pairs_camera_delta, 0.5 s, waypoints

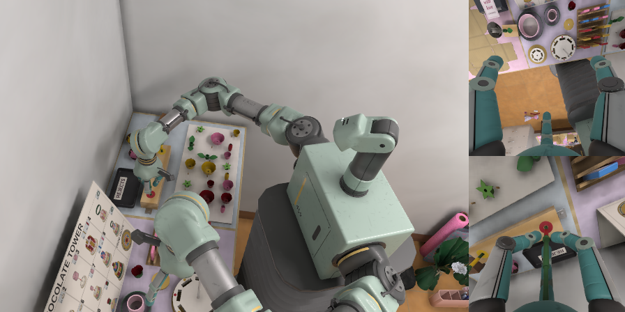R -293 101 1399, -11 62 78, -86 34 -39, 19, tips 0 -19 147, 14 8 146, -15 8 146. L -111 250 853, -11 61 78, -24 -78 58, 142, tips 0 82 147, 71 -41 147, -71 -41 147. Base. Camera 1291, 11 -61 -78

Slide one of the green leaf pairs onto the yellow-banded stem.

R: position x=+3 y=-15 z=-18 grip=+2 thumb thumb_x=+0 thumb_y=+0 thumb_z=+0 index index_x=+2 index_y=+1 index_z=+1 middle middle_x=-1 middle_y=+1 middle_z=+0 | L: position x=+0 y=+0 z=+0 | base forward=+0 left=+0 turn_left=+0.0
